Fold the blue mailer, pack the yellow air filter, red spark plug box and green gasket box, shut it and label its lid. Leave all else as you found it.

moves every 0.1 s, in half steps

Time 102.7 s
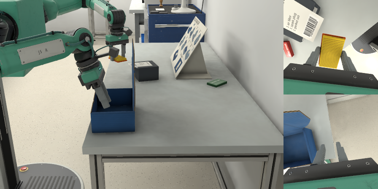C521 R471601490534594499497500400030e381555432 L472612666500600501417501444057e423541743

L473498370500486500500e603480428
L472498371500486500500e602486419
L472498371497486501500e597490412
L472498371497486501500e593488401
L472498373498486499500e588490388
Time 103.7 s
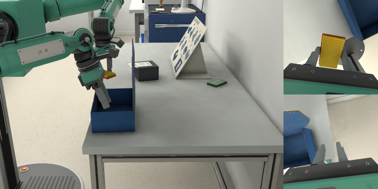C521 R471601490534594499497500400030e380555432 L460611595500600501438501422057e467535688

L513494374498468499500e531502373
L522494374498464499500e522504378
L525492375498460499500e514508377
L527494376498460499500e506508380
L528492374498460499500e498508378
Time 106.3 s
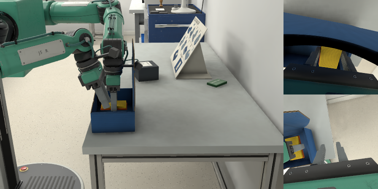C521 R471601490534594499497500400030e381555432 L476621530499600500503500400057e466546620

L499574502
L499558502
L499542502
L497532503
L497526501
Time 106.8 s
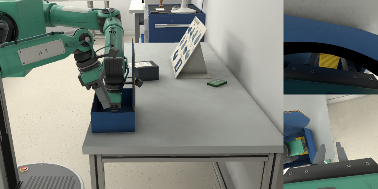C521 R471601490534594499497500400030e381555432 L476636530500600500503500400057e466555619

L497514501
hold
hold
L499504502500500500510
L499500502500500500509
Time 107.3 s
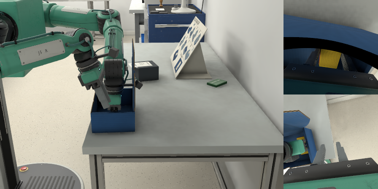C521 R471601490534594499497500400030e381555432 L476637530500600500503500400066e466556618

hold
L498492504
L498470504e501482498
L497442501e502462501
L497414501e502452505
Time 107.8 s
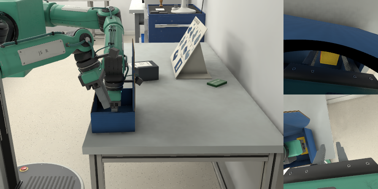C521 R471601490534594499497500400030e381555432 L476634530500600500503500400066e466552619

L498396505e503448508
L500392520500502500500e505440522
L502406540500504500500
L500440579499506497500
L499478614499508497500
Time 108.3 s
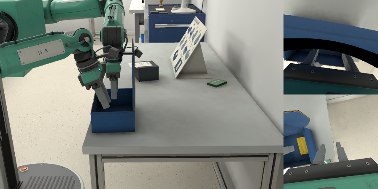C521 R471601490534594499497500400030e381555432 L476608538501600500500500400066e469538630

L500498632499510497500e521482624
L501502634499510497500e512482624
L499502633500510496500e504486627
L499504633499510497500e496492630
L499504633499510497500
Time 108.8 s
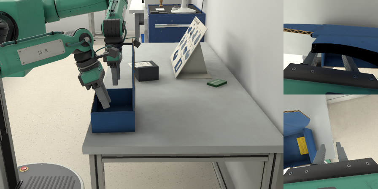C521 R471601490535594499497500400030e380555432 L476609572504600498491498400066e472533664

L501504634499510497500
L499504633499510497500
L499504633499510497500e460498622
L499504633502510496500
L500502632502510496500
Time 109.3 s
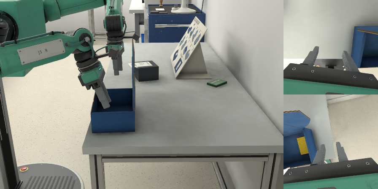C521 R471601490534594499497500400030e380555432 L476610606507600496482497402066e463533698

L500502632499510497500
L499502633499510497500e420510620
L499502633500510496500e411508611
L500502632500510496500e403514603
L500502632499510497500e394520599
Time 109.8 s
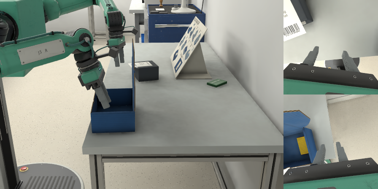C521 R471601490534594499497500400030e380555432 L476610641510599494473497404066e440536730

L500502632499510497500e391522587
L500502632500510496500e390526573
L501502630500510496500e391530563
L505502630500514496500e393530553
L515504627498518495500e403526540
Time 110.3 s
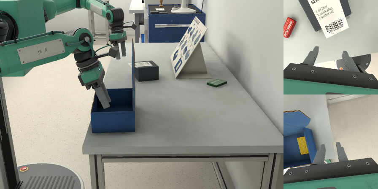C521 R471601490535594499497500400030e380554432 L477611675513599491463496407066e410543749

L533506622498528490500e419520529
L549506616495536487500
L558508610494542484500
L559508603494542484500
L549504581495536487500
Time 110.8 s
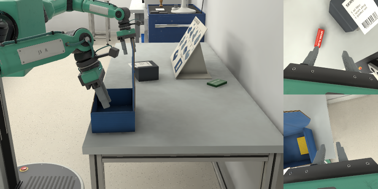C521 R471601490534594499497500400030e381555432 L490613705519596481435498424066e395548754

L533502554498524490500
L516500527501512494500
hold
hold
hold
